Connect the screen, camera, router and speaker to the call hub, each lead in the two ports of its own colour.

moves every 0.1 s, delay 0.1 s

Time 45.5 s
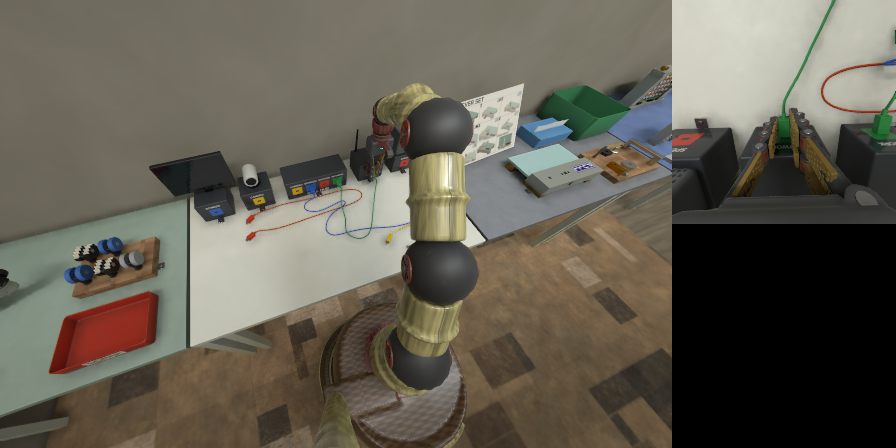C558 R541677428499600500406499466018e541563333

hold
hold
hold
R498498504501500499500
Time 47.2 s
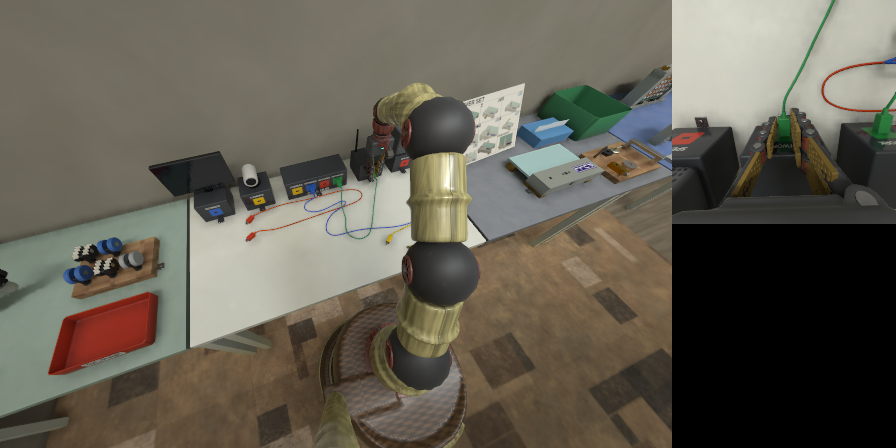C558 R541677427500600501406500466022e542563331

hold
R501499498
hold
hold
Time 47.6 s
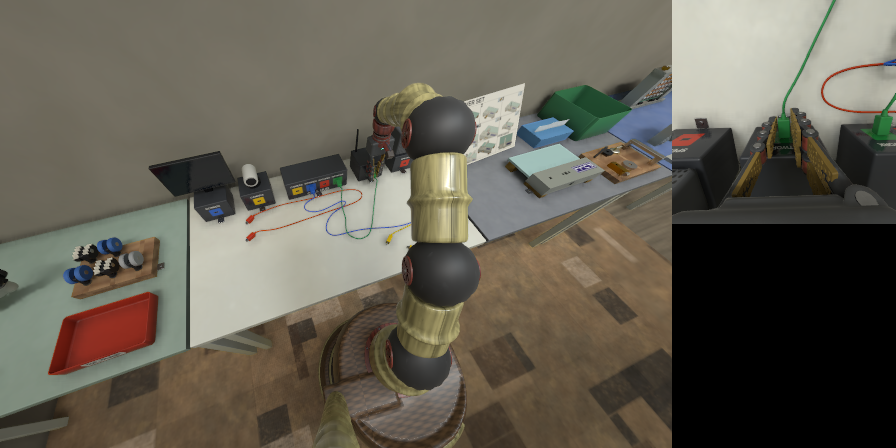C558 R541677426500600500406500466022e542562331

hold
R500498499500500500478
hold
hold
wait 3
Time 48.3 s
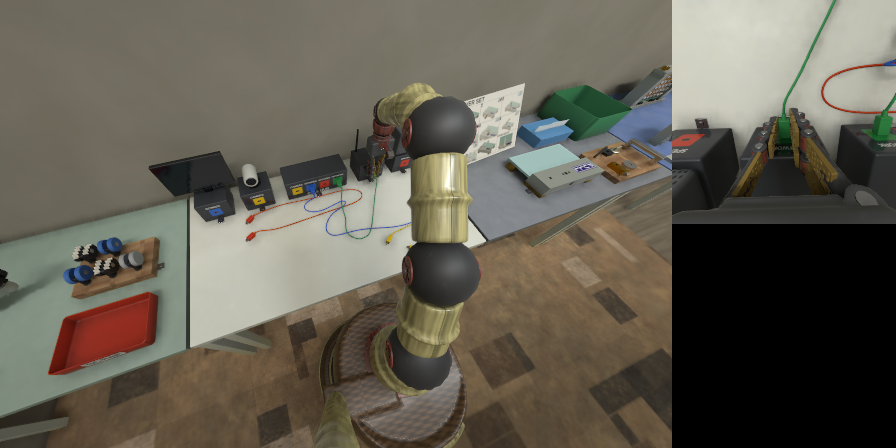C558 R541677426500600500406500466018e542562331

hold
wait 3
R499498500
R499498502
R498498503501500500500
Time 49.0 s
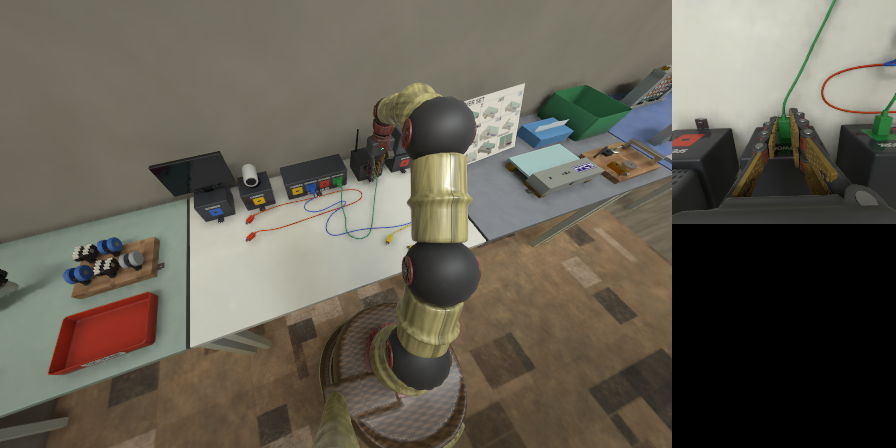C558 R541677426500600500406500466018e542562331

R498499505
R498499506
R497499507502500501500
hold
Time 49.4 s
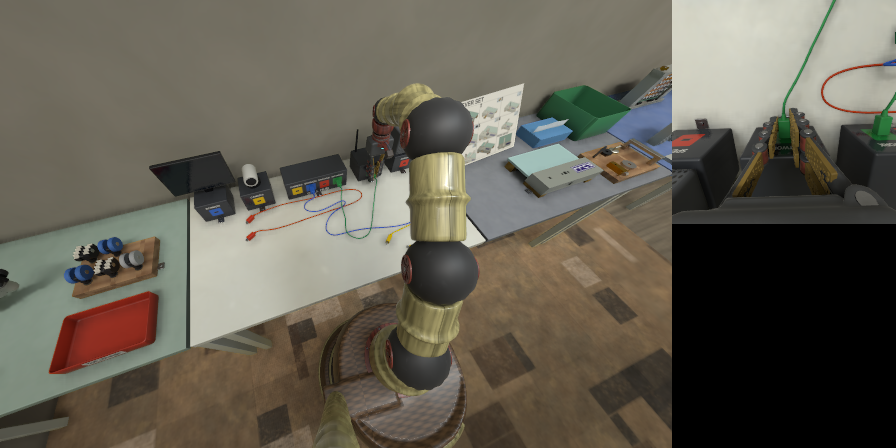C558 R541677428500600500406500467018e541563333

hold
R498499505
R499498502502499500500
hold
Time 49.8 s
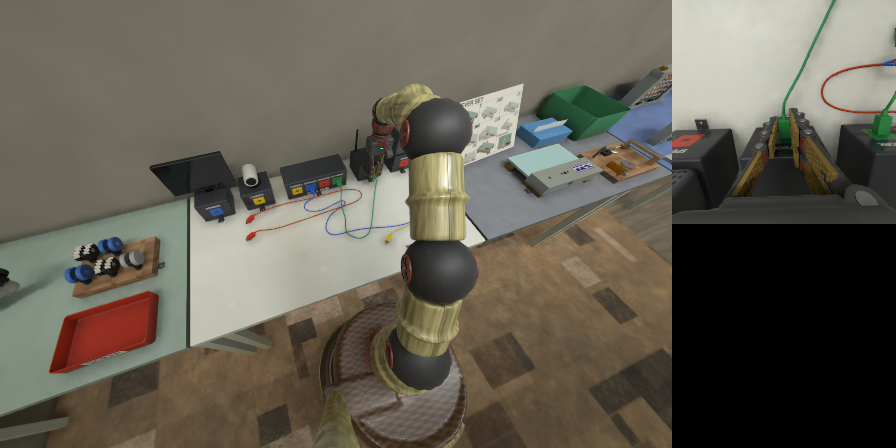C557 R541677428500600499406500467018e541564334

hold
R499498501501500500512
R499498500
hold
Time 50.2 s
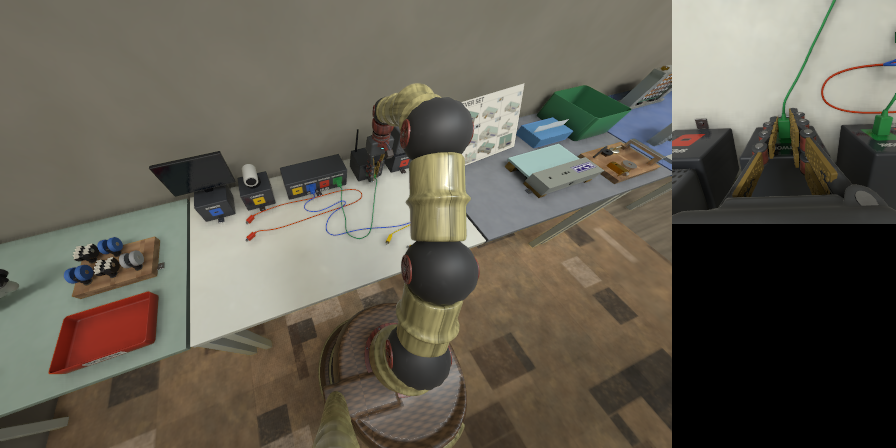C558 R541677427500600499406500467018e541563332

R500498499
R501495497
R501490496
R499482495
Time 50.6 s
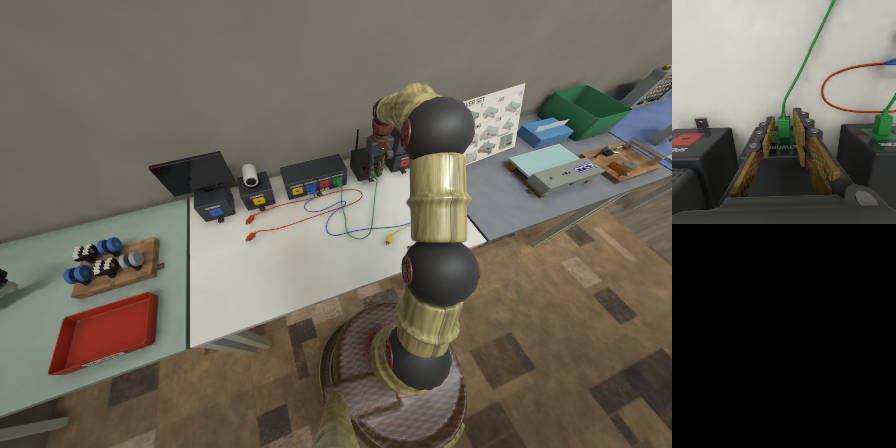C558 R541676426500600500406500466030e542562331

R496475491
R483474483500497500500
R469478474500493499500
R456485468501486496500
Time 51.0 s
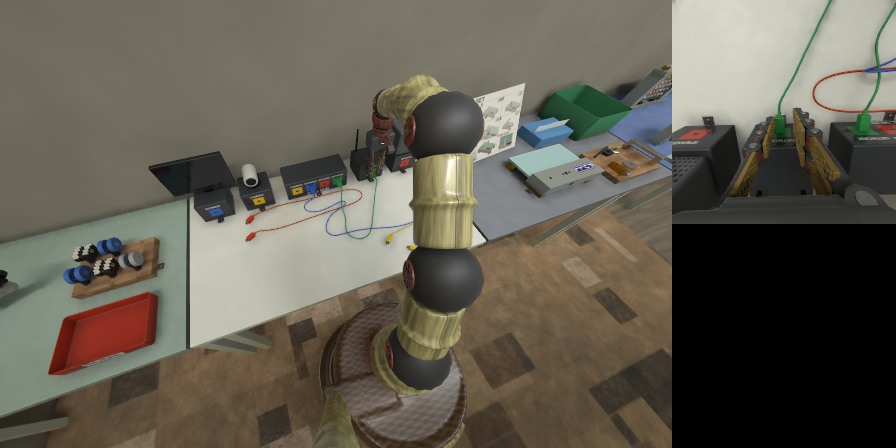C558 R538668422500600501406500465030e540557325

R451490466503478494500
R450494465504473494500
R451496466504471494500
R452497466505470495500
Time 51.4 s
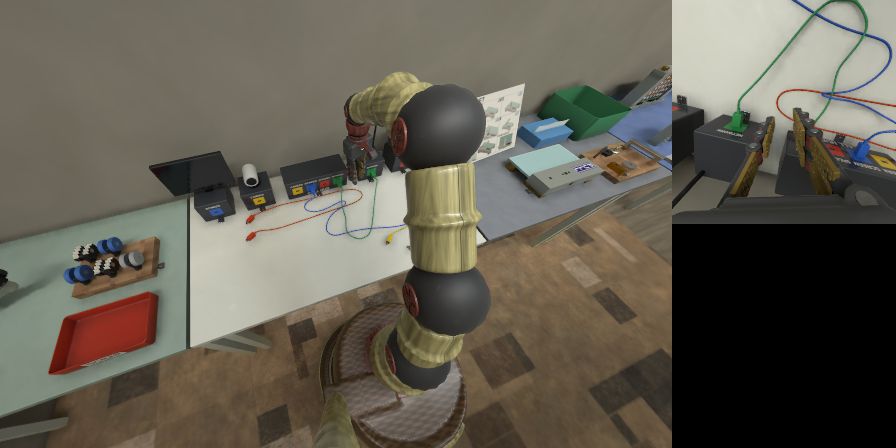C558 R518663409507600506421509439030e532549312

R452498466506469496500
R453498466507469497500
R454499466507470497500
R454500467507470498500
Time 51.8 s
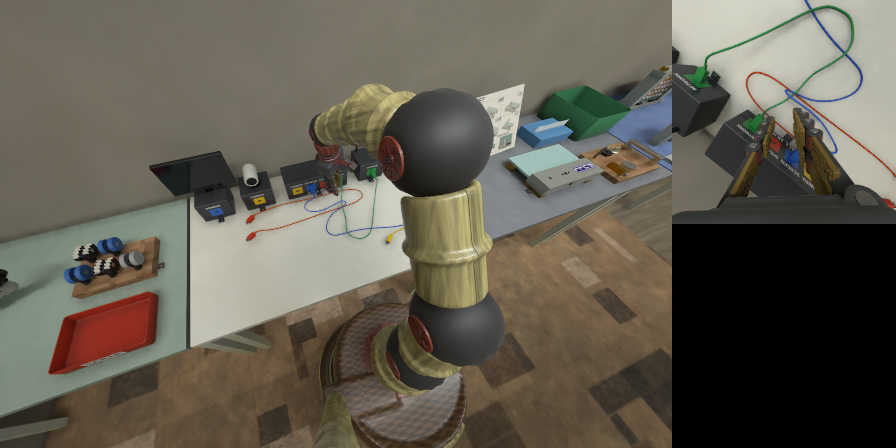C558 R497663395510598519457522412030e525543297

R454501467507470499500
R454501467507469501500
R455502467507469502500
R455503467507470502500
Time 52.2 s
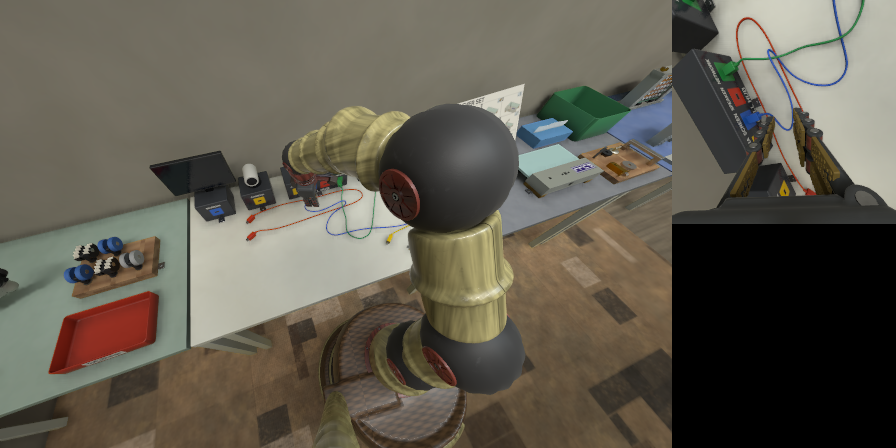C558 R476664381501594533501533406030e524540285

R455503468507470503500
R455504468507469505500
R457505470507470505500
R462505474505474505500
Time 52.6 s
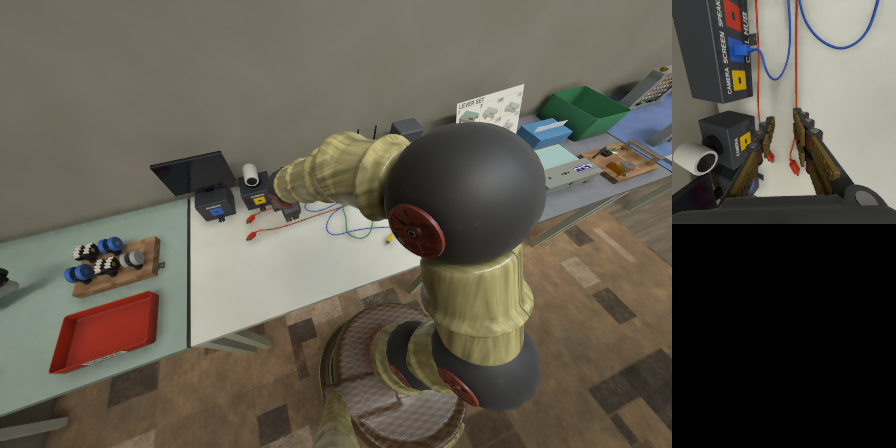C558 R456666368481590540540544420030e524539278

R466505478503478505500
R468505482503482505500
R467508484503485504500
R468513485502489503500
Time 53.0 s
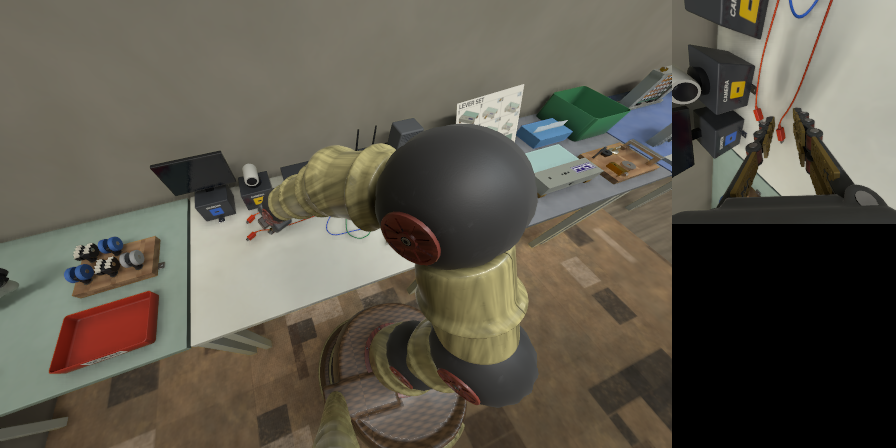C558 R440669358463585537561552441030e521539278

R474515493500494502500
R484514501
R492510504500499501500
R497504502
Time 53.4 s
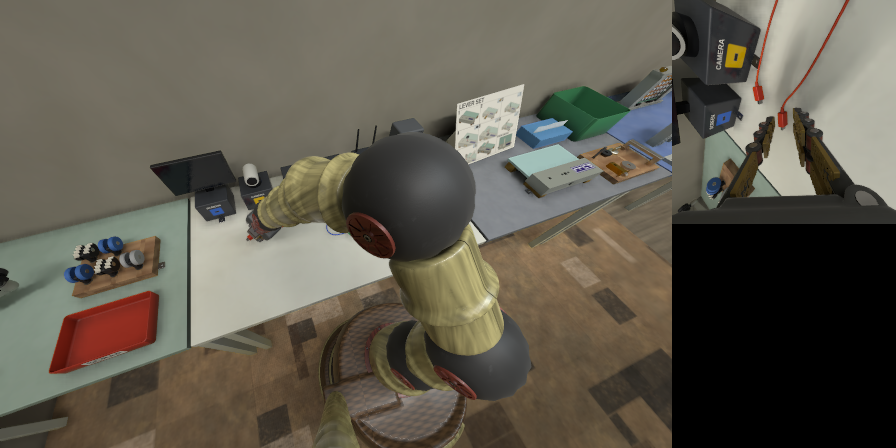C557 R429676355457584534566554449030e515544282

R500499501
hold
hold
hold
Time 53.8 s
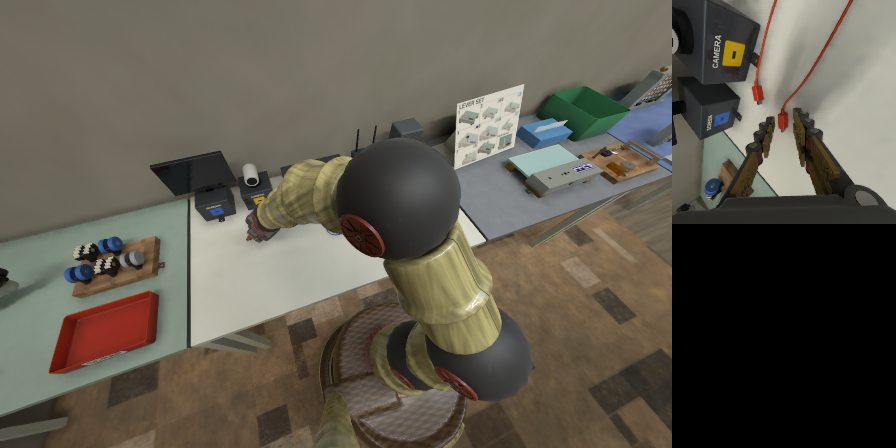C557 R428677356456583534566555450030e514546283

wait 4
R502498500
hold
hold
hold
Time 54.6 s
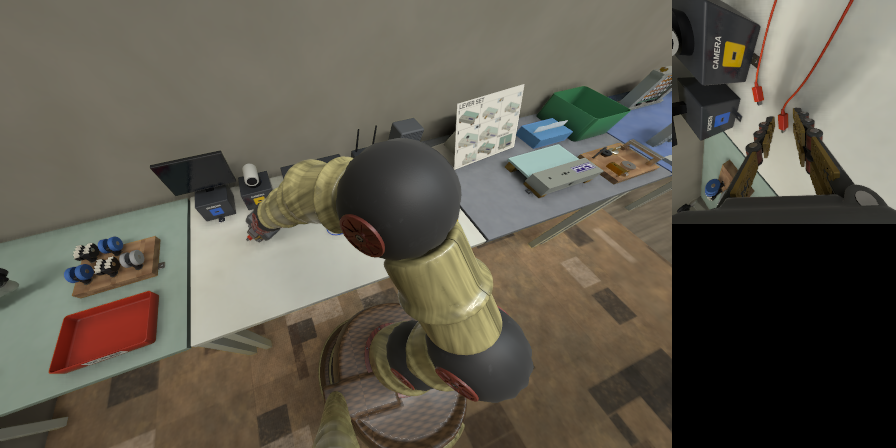C558 R428677356457583534566555449030e514546283

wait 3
R500501499500501500490
R498504500
R496506500
R495505501500500501500
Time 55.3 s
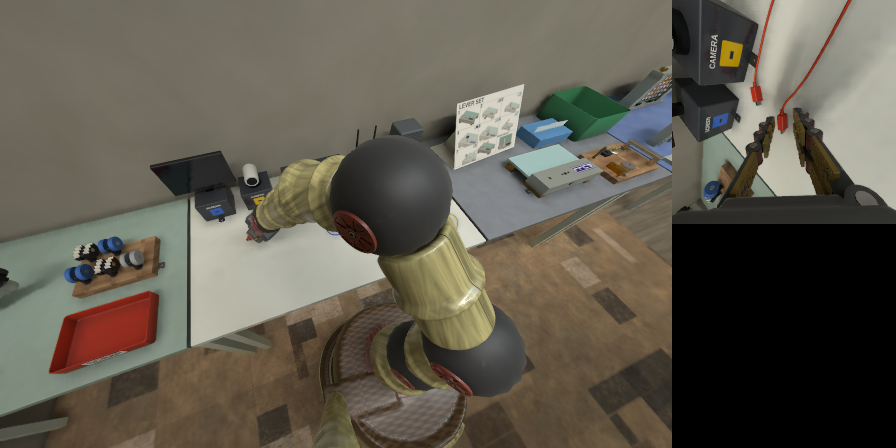C558 R427679356457584534566555449030e512546284

R496505500
R496506500
R497507500
R499508500
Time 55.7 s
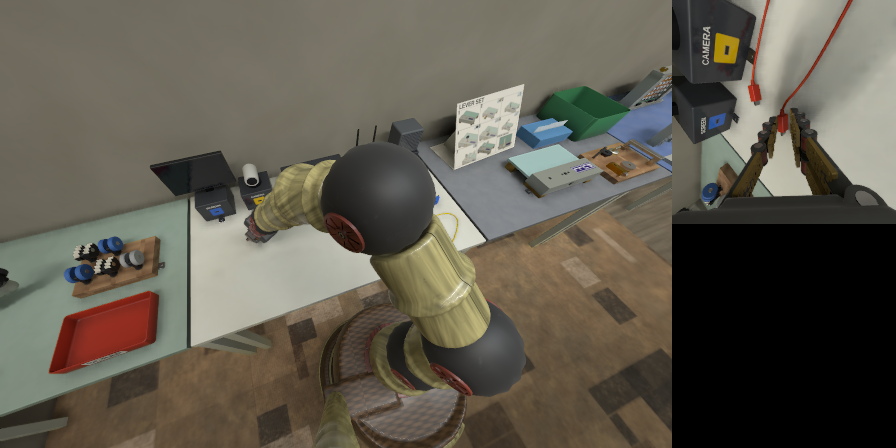C558 R425682356456583534566555449020e510548285

R498504502
R497502502
R495502504
R495503504499500499500
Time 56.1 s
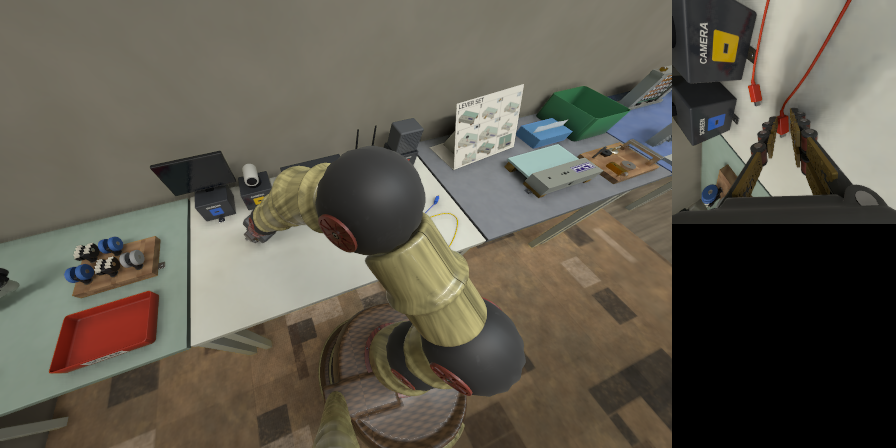C557 R423683358456583534565556449020e508550286

R497502502497500496500
R498501501494500493500
R497501502493500491500
R497500502492501490500
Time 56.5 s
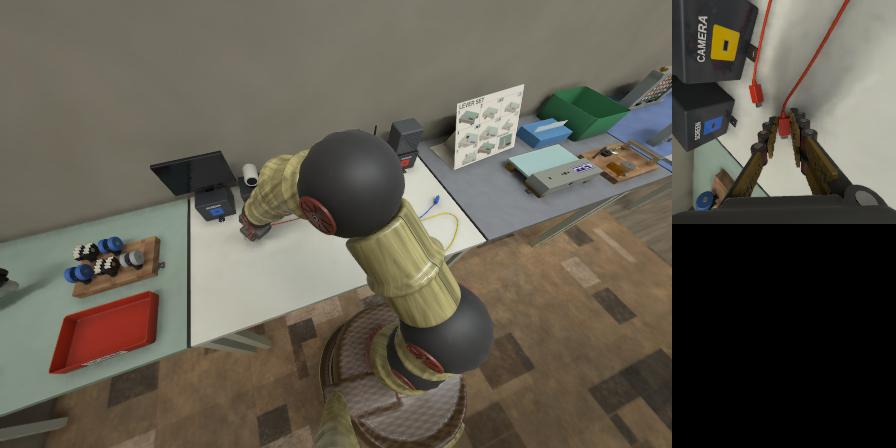C558 R421684359462588529569548446020e504549290

R496500503490501488500
R497501503489502487500
R498503502490502488500
R499504501493502491500
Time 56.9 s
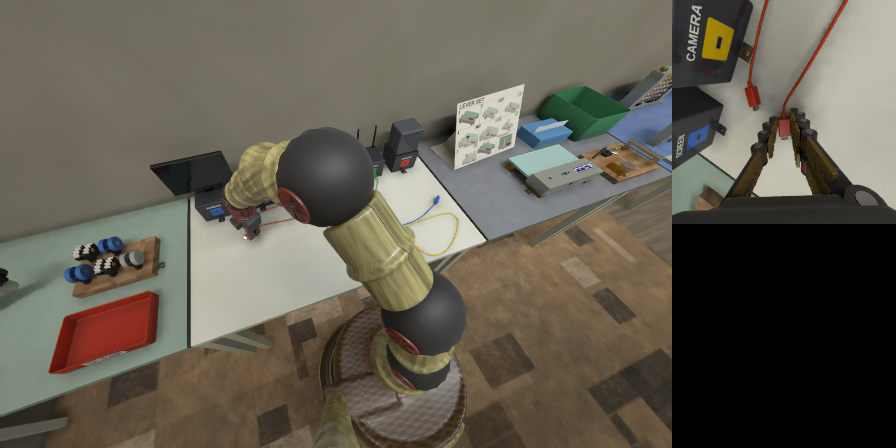C558 R420684360479596516574526438020e498551295

R499503500497501496500
hold
hold
hold
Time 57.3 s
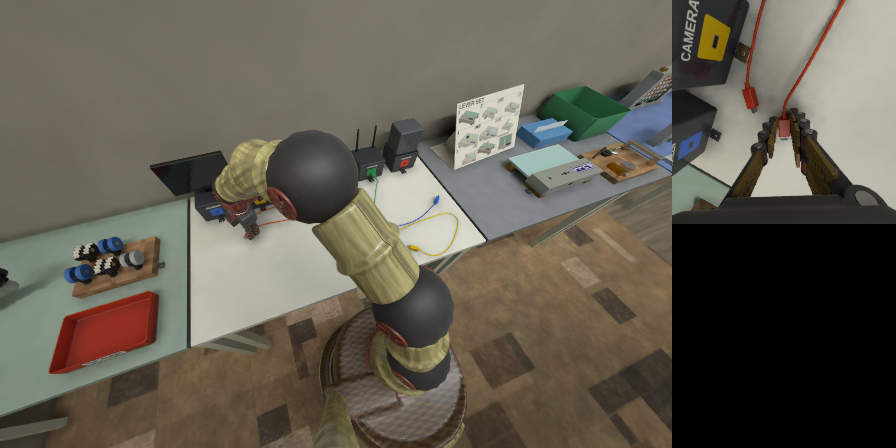C558 R419685361486598512575519437020e493554298

hold
R499501501495500494495
R497498502490500488500
R497497502491500489496
R500497500495500494505
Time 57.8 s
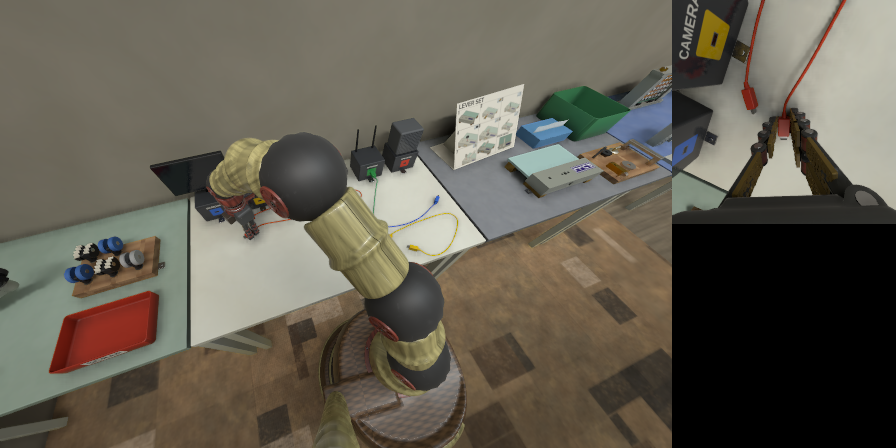C558 R418685361495600504576507436019e489558302

R502497499499500499507
R502498499500500500500
R501502499
R500505500
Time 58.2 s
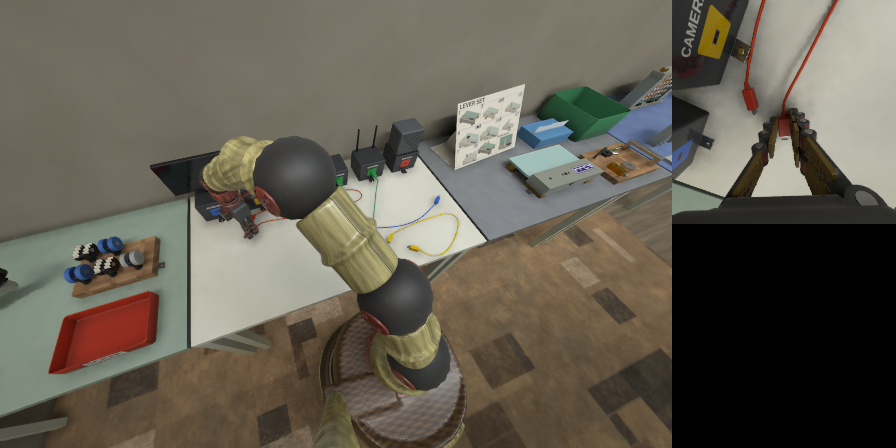C558 R419685361500600500576500435018e487560304

R500504500
hold
hold
hold
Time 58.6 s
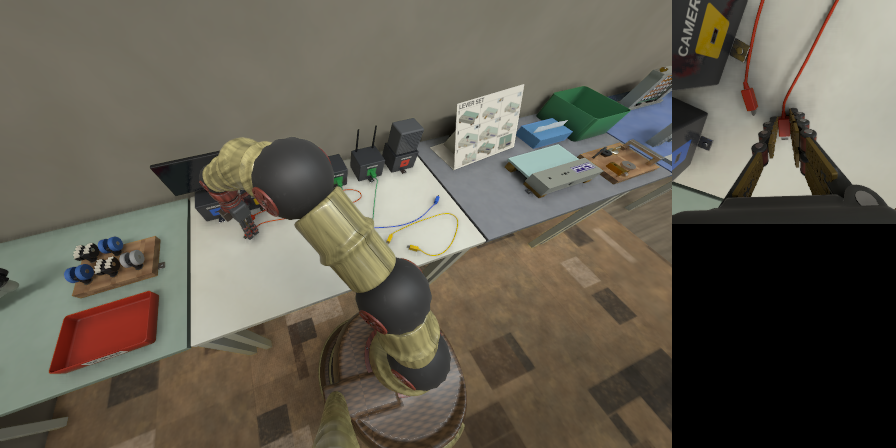C557 R418685362500600500576500435018e486561304

hold
R502498500500500501490
R505492502
R509480503500501500500
R513469504500503500500
R523467508501511500500
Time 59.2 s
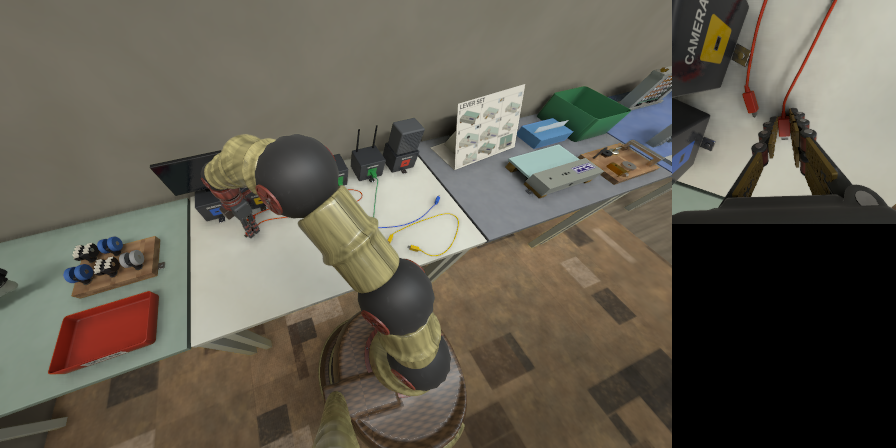C558 R420682362500600499576500435018e489559303

R533471512500520500500
R539479514500527500500
R541486514500532499500
R542491514500534499500
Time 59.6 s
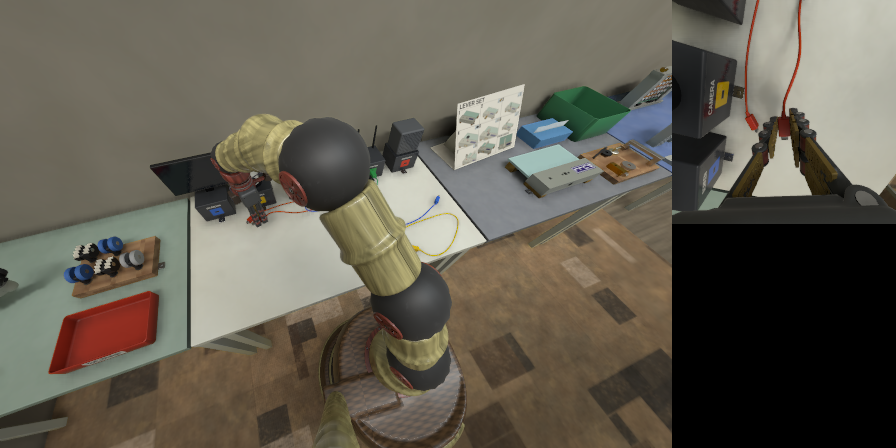C558 R432671367499600500556501417018e499552301

R542492514500534499500
R543494514500534499500
R543494514500534499500
R542495514500534499500
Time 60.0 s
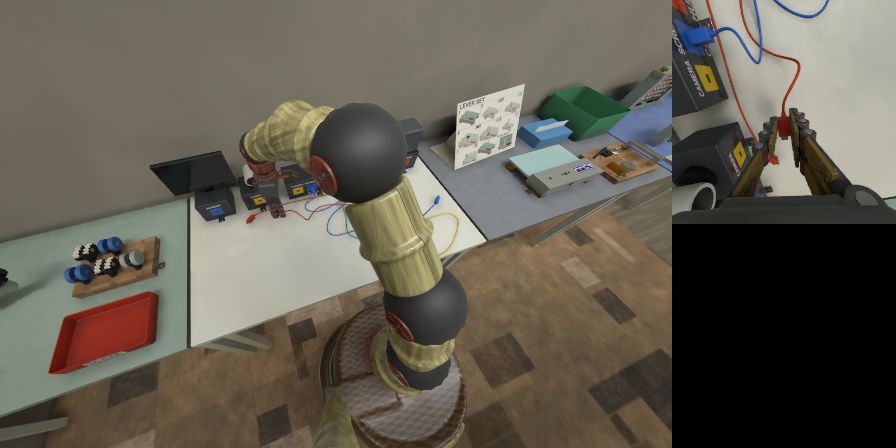C558 R450668373499600500508500400018e508548301

R542497513500534499500
R543499513500533499500
R543499514500533499500
R543500514500534499500
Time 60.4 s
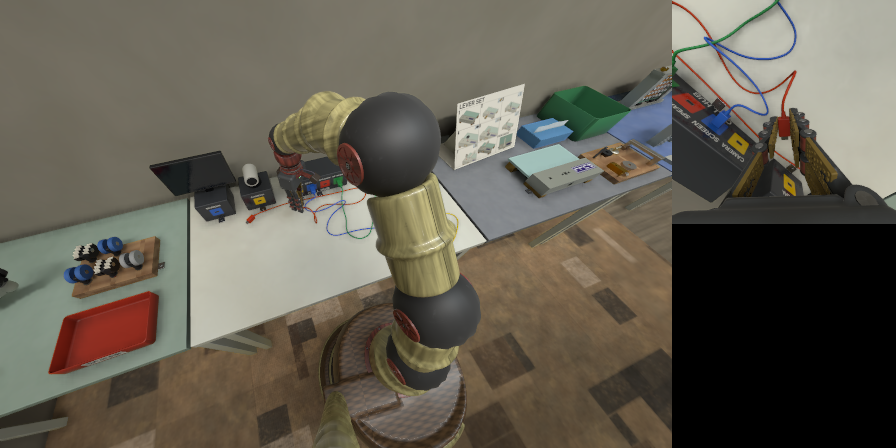C558 R468667379499600500458499409018e516546301

R542501515501534499500
R542503516501534499500
R539505519500532500500
R529510525500526500500
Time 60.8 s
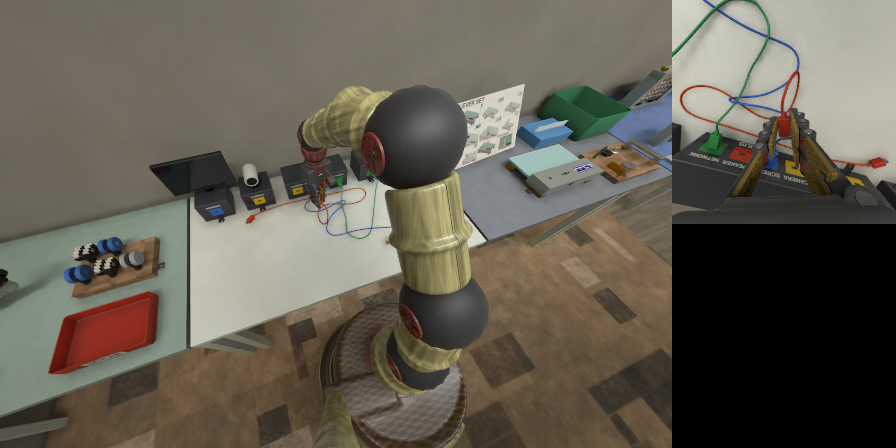C558 R486669386500600500419500441018e522545303

R518514530501518499500
R506514527501510499500
R498510520
R496505511
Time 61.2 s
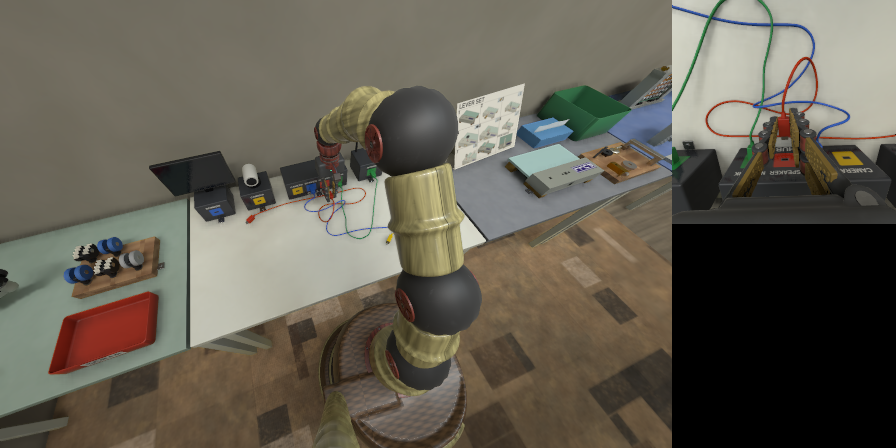C558 R495675397500600499406499467018e523550313

R498502505
hold
hold
hold
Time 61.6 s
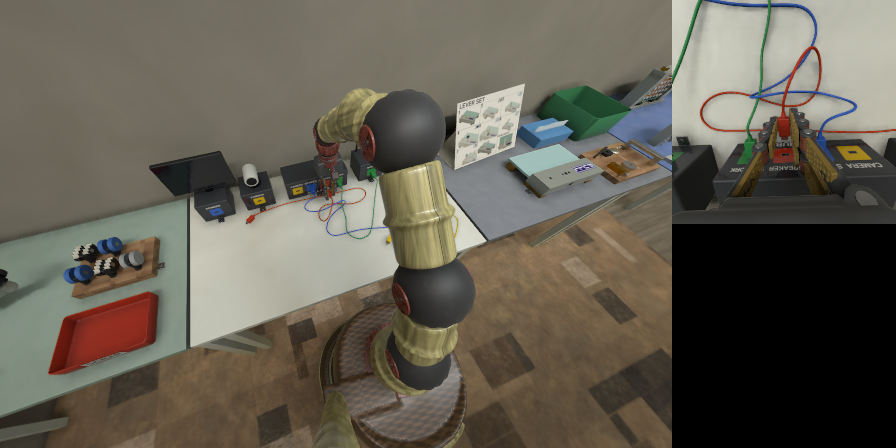C558 R494677401500600500405500467018e522552316

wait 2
R500498502
R499497505500501500500
R498497508
R497498510
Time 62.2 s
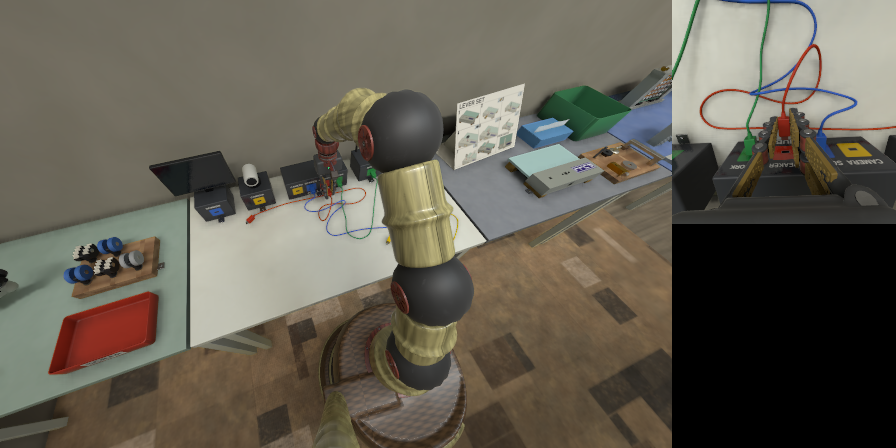C558 R493676402500600500405500468018e522553317

R497498510
R498499508
R498498506
R499498504
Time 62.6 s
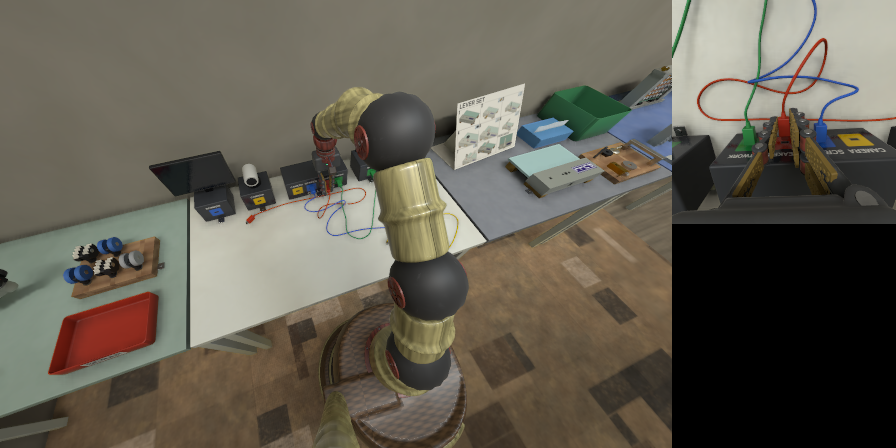C558 R491676407500600500405500468018e521555319

R500498504
R500498504501500500500
R499499504
R499499505
